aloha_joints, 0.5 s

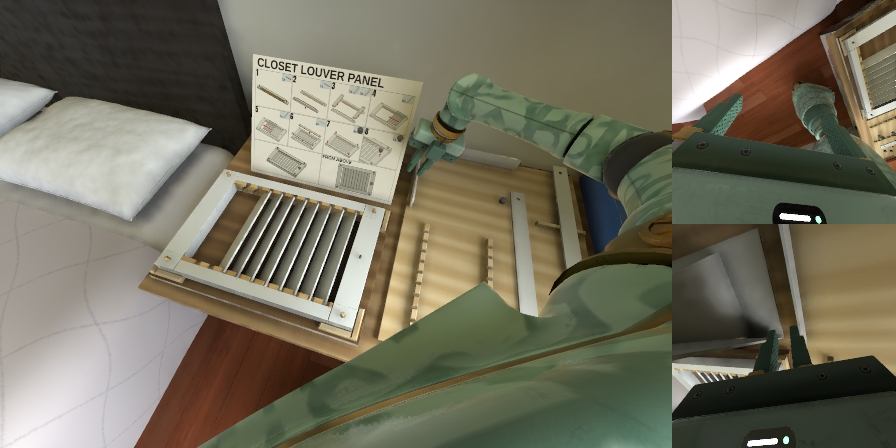R joints 39 64 -42 82 102 -83 75, 480 -455 877, 18 19 -97, -67 -70 -26, 18. L joints 117 -23 77 100 -64 -135 -32, 392 413 1248, 0 0 -100, 0 -100 0, 110. Torso joints 369. Base. Head -28 56. Camera 118 -34 1393, 49 -26 -83, -47 -88 0
[2.039, -0.403, 1.347, 1.744, -1.109, -2.359, -0.561, 1.00, 0.678, 1.114, -0.734, 1.426, 1.786, -1.441, 1.303, 0.16, 0.369, 0.000, 0.000, 0.000, -0.488, 0.978]

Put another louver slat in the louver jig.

[2.039, -0.403, 1.347, 1.744, -1.109, -2.359, -0.561, 1.00, 0.698, 1.067, -0.739, 1.297, 1.764, -1.456, 1.217, 0.16, 0.369, 0.000, 0.000, 0.000, -0.487, 0.978]
